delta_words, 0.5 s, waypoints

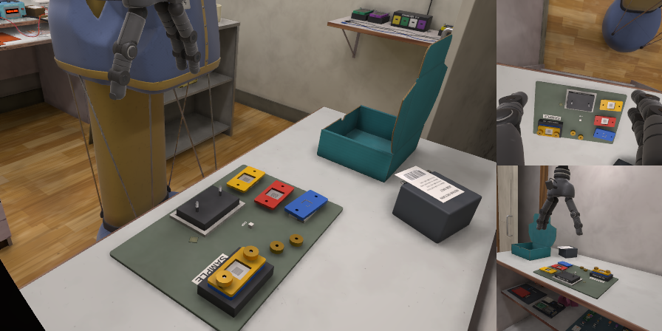R -142 230 673, 0 100 0, 49 0 87, 152, tips 0 -92 177, 15 90 178, -15 90 178. Base. Camera 498, 4 52 86, 100 -8 0

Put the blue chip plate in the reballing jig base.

R left 1 down 1 near 2 tipaway 0t500500500 B504556532
